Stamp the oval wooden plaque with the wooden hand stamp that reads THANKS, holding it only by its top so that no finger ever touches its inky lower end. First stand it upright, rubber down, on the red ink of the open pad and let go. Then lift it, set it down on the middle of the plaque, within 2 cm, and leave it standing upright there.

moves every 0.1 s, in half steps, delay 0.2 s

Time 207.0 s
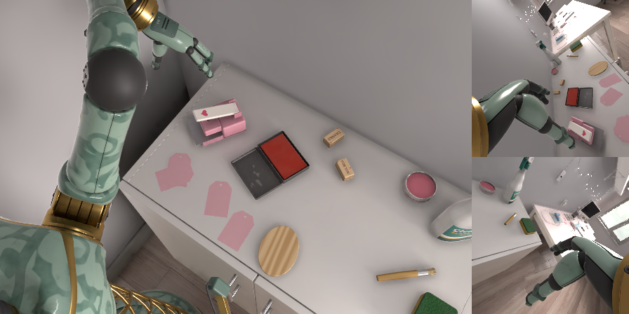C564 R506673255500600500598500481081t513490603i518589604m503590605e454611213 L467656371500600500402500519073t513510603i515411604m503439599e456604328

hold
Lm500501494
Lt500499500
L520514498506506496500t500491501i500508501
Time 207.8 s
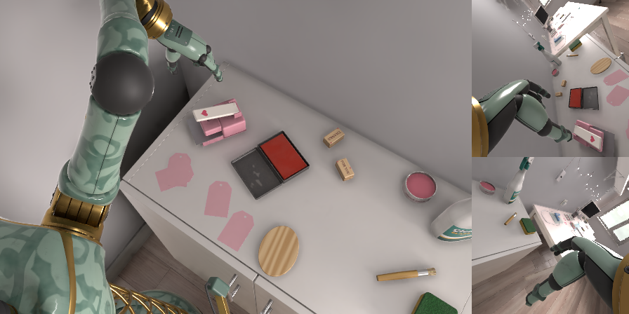C564 R505673255500600500598500481081t513490603i518589604m503590605e454611213 L474661371504600506403503526045t513500605i513421605m505464563e459605327

L581558498522522484500t500495500i500504500m500500499
L579558497522522484500t500489499i500509499m500500498
L579558497522524484500t500501500i500501500m501500500
L582558496525524483500t500494499i500509499m500500499
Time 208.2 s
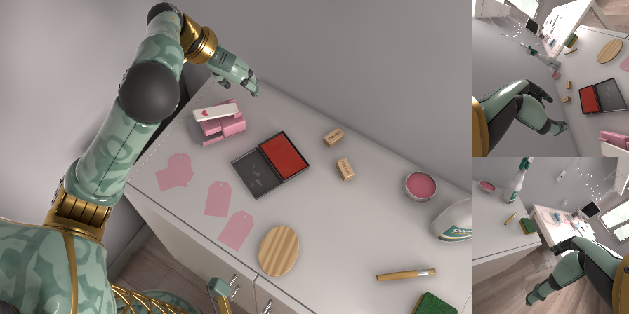C564 R506673255500600500598500481081t513490603i518589604m503590605e454611213 L493674372517596521410507542028t513488605i513433605m505464562e465609327

L584560497525522483500t500501500i500499500m500500501
L581560498522522484500
L581558498522522484500
L581558498523522482500
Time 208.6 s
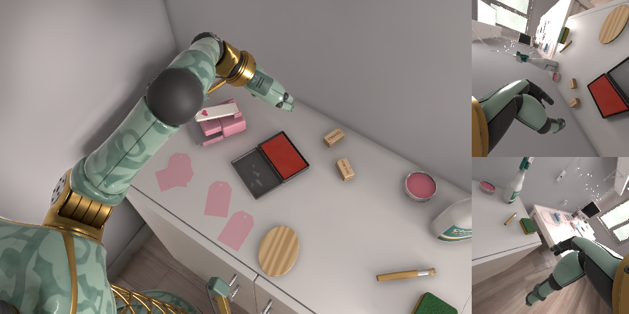C564 R506673255500600500598500481081t513490603i518589604m503590605e454611213 L512687372532589533419508558021t513484604i513438605m505464562e471617330

L581560498523524482500
L577562499522524484500
L568564498522522484500
L552564496520518486500
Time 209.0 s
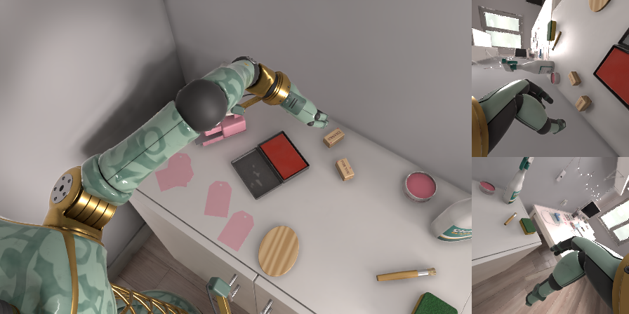C564 R506673255500600500598500481081t513490603i518589604m503590605e454611213 L531701372548579539431505573023t513485604i513436605m505464563e478629334

L532562498517516487500
L513544498513512492500
L501518498
hold
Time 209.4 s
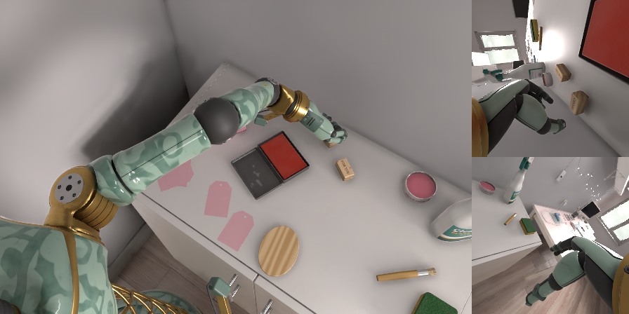C564 R506673255500600500598500481081t513490603i518589604m503590605e453611213 L542714372560568542442500581023t513485604i513436605m505464563e481646338

L497496497501500498500
hold
L497498497
L495510496
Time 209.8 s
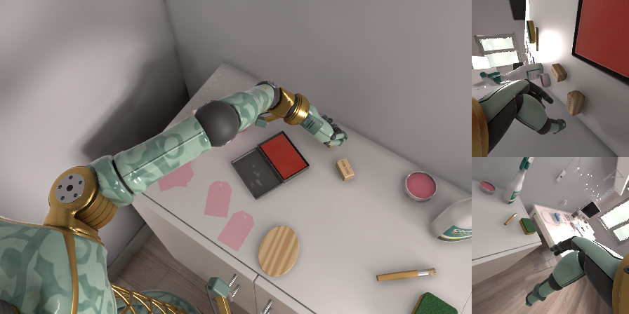C564 R506673255500600500598500481081t513490603i518589604m503590605e453611213 L542715372561567543443500582023t513485604i513436605m505464563e481649339

L494526494
L493534496
L493532496
L495522496
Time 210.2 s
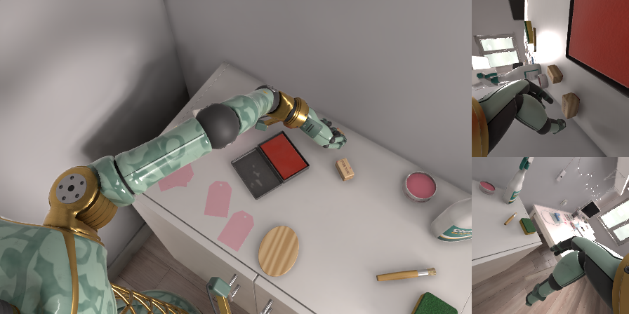C564 R506673255500600500598500481081t513490603i518589604m503590605e453611213 L542719372561567543443500582023t513485604i513436605m505464563e481652339

L495514496
L495508496
hold
hold
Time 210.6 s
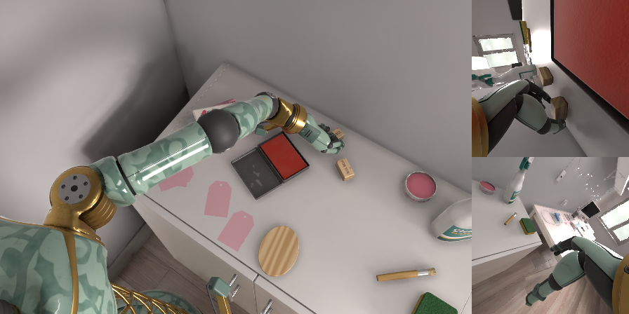C564 R506673255500600500598500481081t513490603i518589604m503590605e453611213 L542724372561567543443500582023t513485604i513436605m505464563e481657339

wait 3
L494496494
L492494493
hold
hold
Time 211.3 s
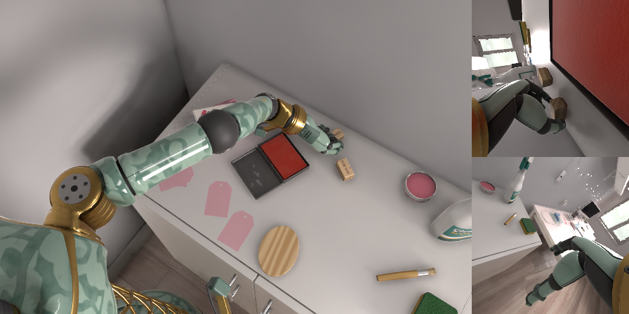C564 R506673255500600500598500481081t513490603i518589604m503590605e453611213 L541724371561567543443500582023t513485604i513436605m505464563e481657339

hold
L498500499t500495500i500504500
Lt500489500i500511500
L498498499t500492500i500509500
Li500504499m500500499
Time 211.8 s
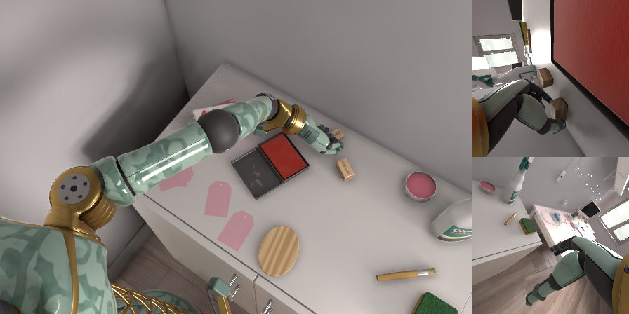C564 R506673255500600500598500481081t513490603i518589604m503590605e453611213 L541724371561567543443500582022t513485604i513436605m505464563e481657339

Lt501489497i501509497m500500498
Lt501483495i502516495m500500497
Lt501483494m500500497
Lt501483495i502516495m500500497
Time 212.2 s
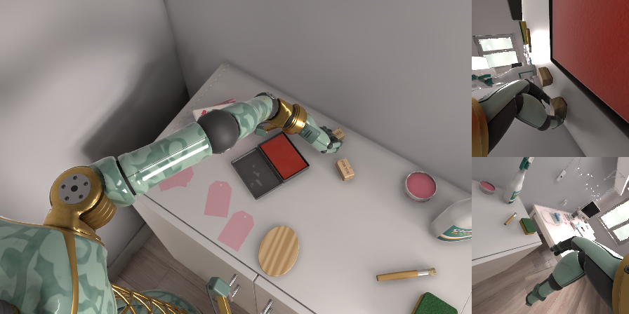C564 R506673255500600500598500481081t513490603i518589604m503590605e453611213 L542724372561567543443500582011t513477604i513444604m505464562e481657339

L495494496m500500497
L491474495i503517495
L484452492500498500500m500500497
L460448482500490500500
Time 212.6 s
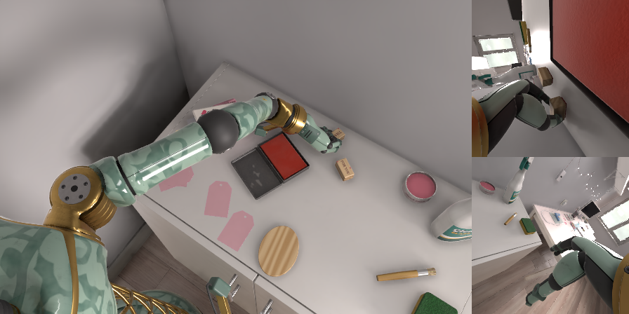C564 R506673255500600500598500481081t513490603i518589604m503590605e453611213 L542724372561567543443500582009t513476604i513445605m505464558e481657339

L431458472500484500500
L414476467500480500500m500500498
L410492465500480500500
L418502468502482501500
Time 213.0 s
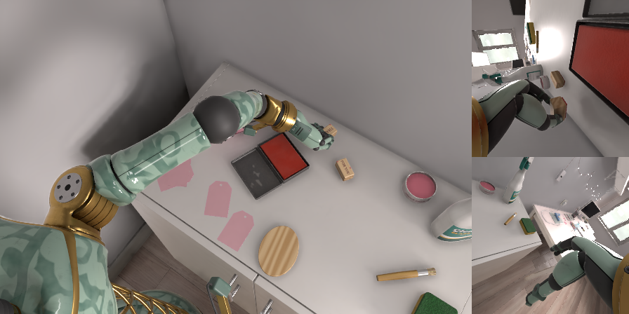C564 R506673255500600500598500481081t513490603i518589604m503590605e453611213 L533715369558567546437500578009t512476604i514445605m505464555e481641336

L431510474502486501500m500499499
L449518483500492500500
L466524488
L481516494
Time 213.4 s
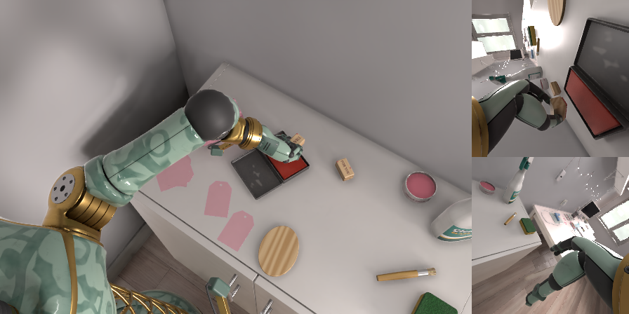C564 R506673255500600500598500481081t513490603i518589604m503590605e454611213 L516714362552566554428500569009t512476604i514445605m505463553e480635334

hold
L497500497
Lt503483494
hold
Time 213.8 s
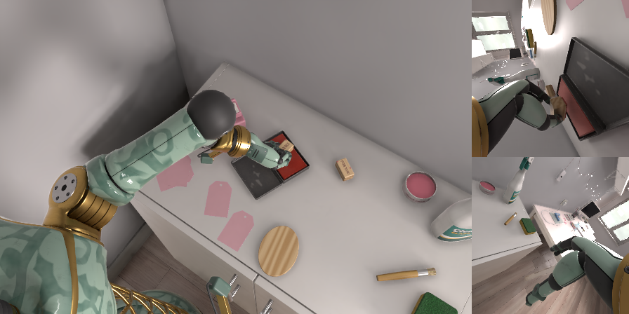C564 R506673255500600500598500481081t513490603i518589604m503590605e454611213 L512718361551566555427500568010t512476604i514445605m505463553e481637335

L498508499
L498518499500498500500
L498516499
L498510499
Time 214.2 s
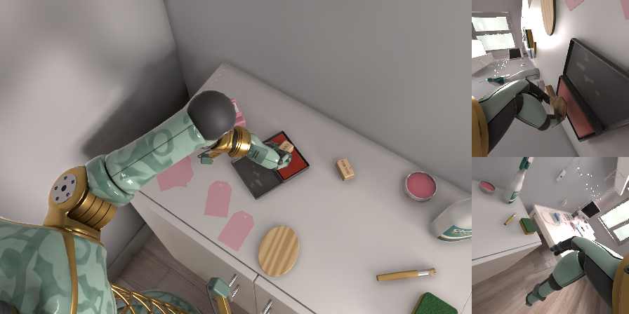C564 R506673255500600500598500481081t513490603i518589604m503590605e454611213 L512719361551566555427500568009t513475604i514445605m505463553e481638335

L499504497
hold
hold
hold
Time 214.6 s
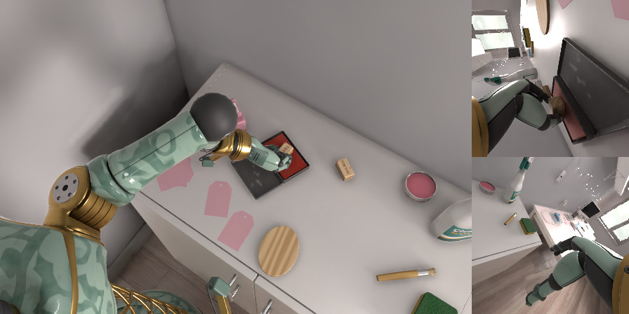C564 R506673255500600500598500481081t513490603i518589604m503590605e454611213 L512721361550566555426500567009t514475604i514444605m505463553e481640336

hold
L498500499
hold
L498500499
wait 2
Lt501488497i501513496
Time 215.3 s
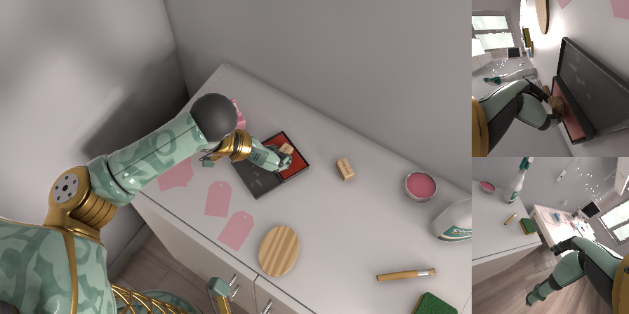C564 R506673255500600500598500481081t513490603i518589604m503590605e454611213 L512722361550566555426500568009t514475604i514444605m505463553e481641336

Lt500496499i500505499
Lt500501500i500499500
Lt500502500i501498500
Lt500503500i500497500
Lt500504500i500496500
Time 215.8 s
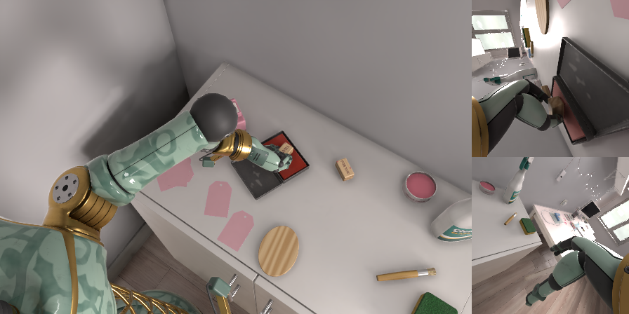C564 R506673255500600500598500481081t513490603i518589604m503590605e454611213 L512722361550567555426500568011t513477604i513444605m505463553e481641336

Lt500507500i500494500m500501504
Li500495500m500500505
Lm500500505
Lt499502500i499499500m500500505
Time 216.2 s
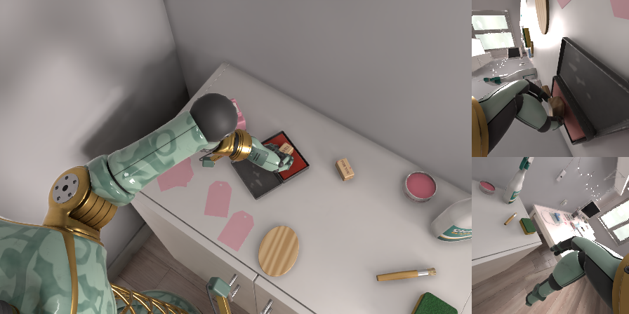C564 R506673255500600500598500481081t513490603i518589604m503590605e454611213 L512722361550566555426500568018t513481604i513439605m505463554e481641336

Lm500500504
Lm500500503
Lt500501500m500500502
hold
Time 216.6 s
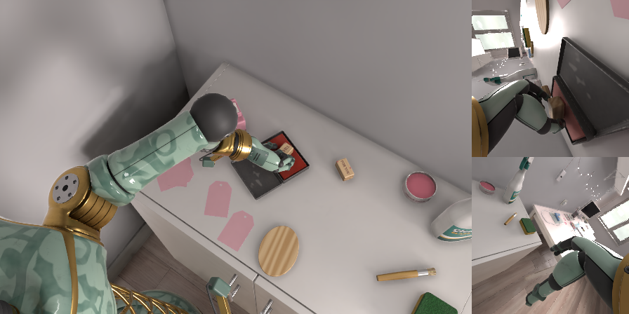C564 R506673255500600500598500481081t513490603i518589604m503590605e454611213 L512722361550567555426500568023t513485604i513436605m505463561e481641336

hold
L497496497t500492500i500509500
L497494495t500498500i500503500
L497494497t500491499i501508498m500500499
Lt500496500i500506500m500500501
Li500504500m500500501
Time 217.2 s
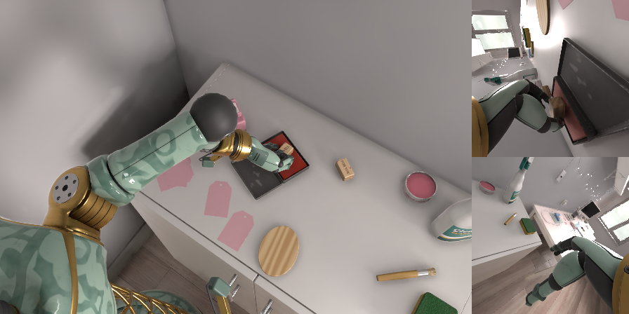C564 R506673255500600500598500481081t513490603i518589604m503590605e454611213 L512721361550567555426500567017t513482604i513441606m505463562e481640336

Lt500502500i500498500
Lt501494498i501505498m500500498
Lt501487496i502512496
L497496495500502500500t501482495i502517495m500500497
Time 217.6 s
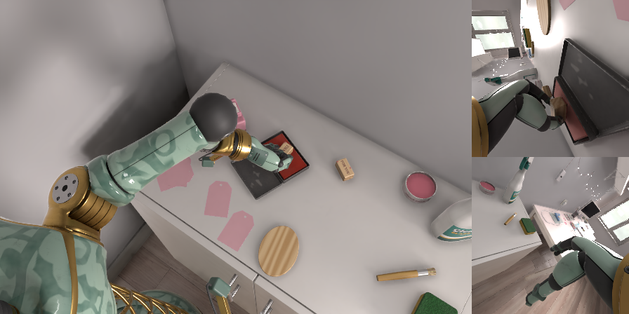C564 R506673255500600500598500481081t513490603i518589604m503590605e454611213 L512721361550567555426500568013t513479604i513444605m505463563e481640336

L496478488m500500497
L496460475500506500500
L491464446500518500500m500500497
L487478420500528500500
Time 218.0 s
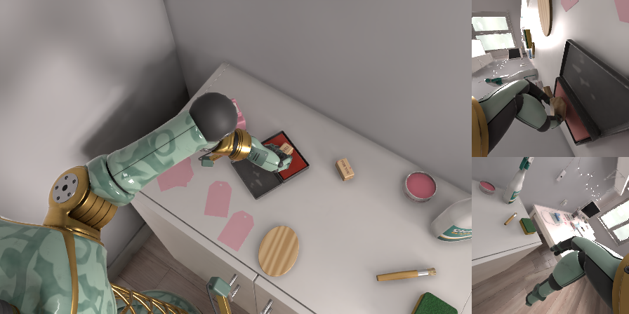C564 R506673255500600500598500481081t513490603i518589604m503590605e454611213 L512719360551567555427500568010t513476603i513445605m505463560e481638335

L487490409500534500500t502484495m500500497
L487498407500536500500
L488502405500536500500
L486502404500536500500m500500498
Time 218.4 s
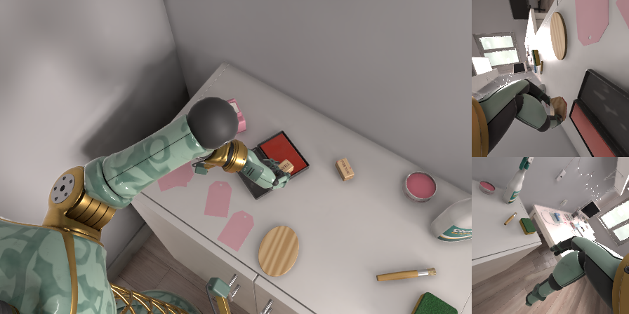C564 R506673255500600500598500481081t513490603i518589604m503590605e454611213 L510714345560567545440499580010t513476604i513445605m505463557e482633328

L486500404498534499500
L487502409498534499500
L487508420500532500500m500499499
L491516434500526500500
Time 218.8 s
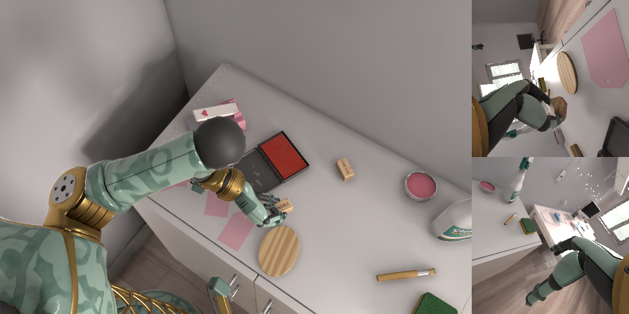C564 R506673255500600500598500481081t513490603i518589604m503590605e454611214 L508714324569567528463500593010t513476604i513445605m506463554e484633320

L494526456498516499500
L496530475498510499500
L497520490500504500500
L497506497
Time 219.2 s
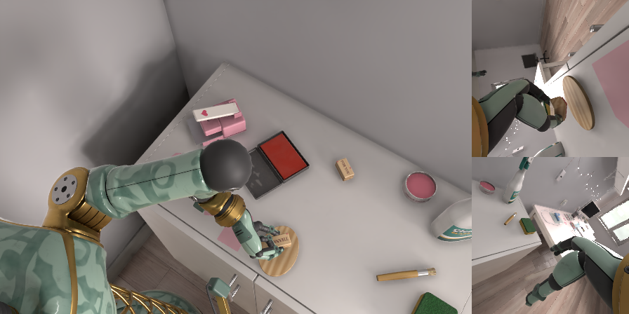C564 R506673255500600500598500481081t513490603i518589604m503590605e454611214 L507717309573566514481500598010t513476604i513445605m506462553e487636314

hold
hold
L498508499
L498518499
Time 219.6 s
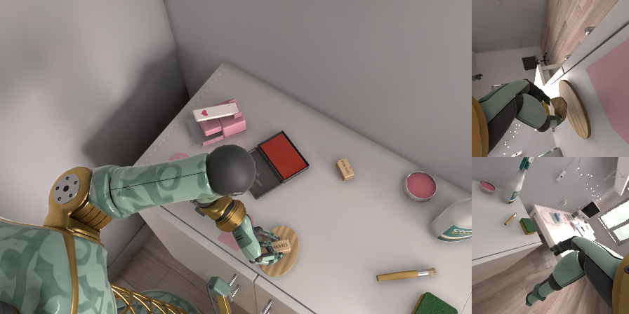C564 R506673255500600500598500481081t513490603i518589604m503590605e454611214 L507720308574566513483500598010t513476604i513445605m506462553e487639314

L498516499
L498510499
hold
L496502499
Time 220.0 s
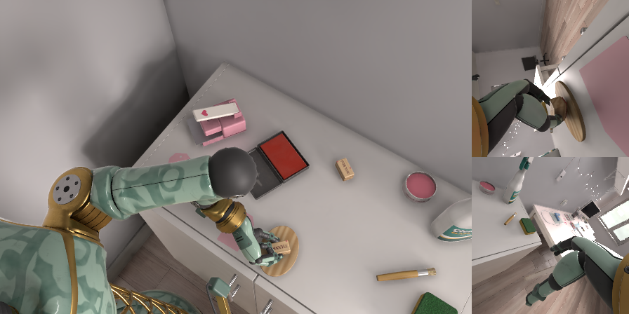C564 R506673255500600500598500481081t513490603i518589604m503590605e454611214 L507723308574566513483500599010t513476604i513445605m506462553e488642314

hold
hold
Lt501488497i502512496
Lt501496499i501504499
Lt500501500i500499500
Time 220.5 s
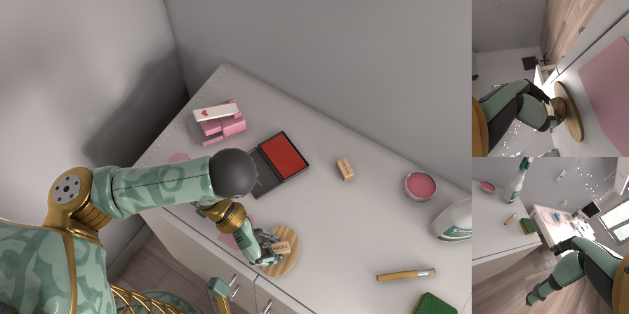C564 R506673255500600500598500481081t513490603i518589604m503590605e454611214 L507723308574566513483500599010t512477604i513445605m506462553e488642314

Lt500502500i500498500
Lt500503500i500497500
Lt500504500i500496500
Lt501512500i500488500m500501504
Lt501513501i500488501m500501506
Li500491500m500501506
